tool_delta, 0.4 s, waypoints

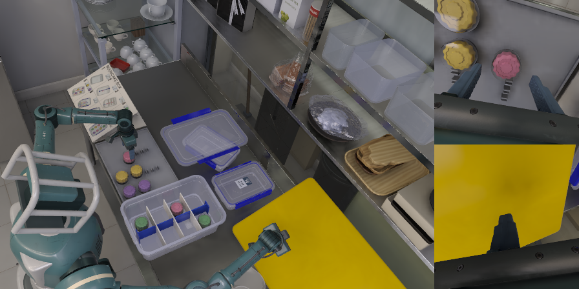R 404 1355 711, 45 76 46, -48 -22 85, 0. L -245 1426 1149, 1 100 1, -50 0 87, 80. Base. Camera 1508, 9 76 65, 99 -11 0

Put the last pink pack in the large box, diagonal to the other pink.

R500500500 L499499538500500500500 B500500500
